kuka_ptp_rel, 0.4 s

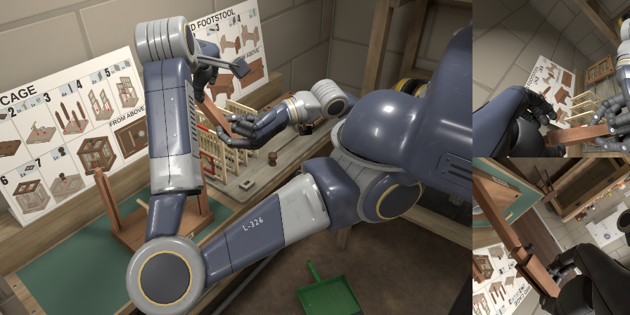R joints 13 33 -62 114 27 -45 -104, 459 141 299, 90 43 9, -37 85 -38, 16, tips 15 32 124, 23 63 125, 6 63 125, -10 40 59, -20 37 55. L joints 63 82 -46 105 104 -78 -23, 460 182 409, 33 -19 -92, -41 85 -33, 36, tips 14 -21 124, 21 -72 126, 4 -72 126, -13 -73 122, -27 -75 110. Torso joints 630. Base. Camera -68 610 751, 58 -54 -61, -72 -70 -5

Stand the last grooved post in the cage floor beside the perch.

R: PTP_REL {A1 0.02, A2 0.00, A3 0.01, A4 0.08, A5 0.01, A6 -0.06, A7 0.01}
R: GRIP(0.8)
L: PTP_REL {A1 -0.04, A2 -5.44, A3 -4.07, A4 1.82, A5 -3.99, A6 3.29, A7 -3.41}
L: GRIP(35.7)
